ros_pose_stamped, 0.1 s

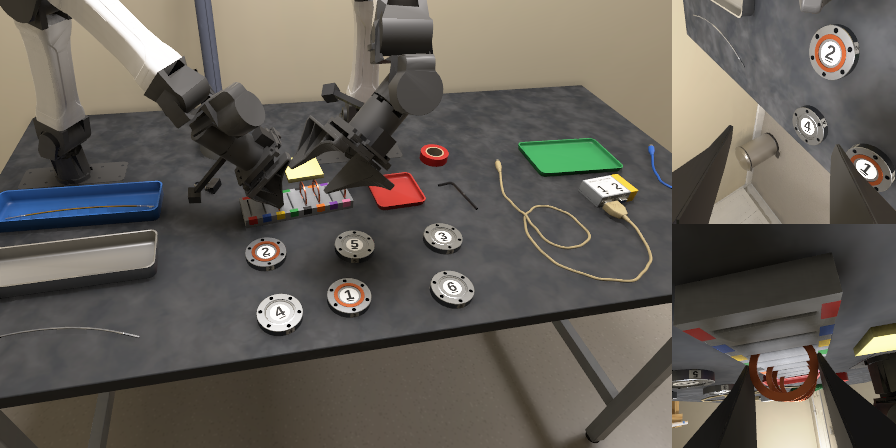R 237 95 857, -9 71 -70, -99 -13 -1, 47. L 358 149 987, 27 -67 -69, -1 71 -70, 72. Camera 908 60 1393, -72 17 -67, 20 98 4
right_pose: {position: {x: 0.2371, y: 0.0953, z: 0.8570}, orientation: {x: -0.693, y: 0.608, z: 0.289, w: 0.257}}
right_gripper: {position: 0.0472}
left_pose: {position: {x: 0.3578, y: 0.1489, z: 0.9873}, orientation: {x: -0.058, y: 0.916, z: -0.375, w: 0.126}}
left_gripper: {position: 0.0722}

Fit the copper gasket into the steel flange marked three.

right_pose: {position: {x: 0.2371, y: 0.0953, z: 0.8570}, orientation: {x: -0.694, y: 0.608, z: 0.287, w: 0.257}}
right_gripper: {position: 0.0454}
left_pose: {position: {x: 0.3567, y: 0.1484, z: 0.9876}, orientation: {x: -0.058, y: 0.916, z: -0.377, w: 0.124}}
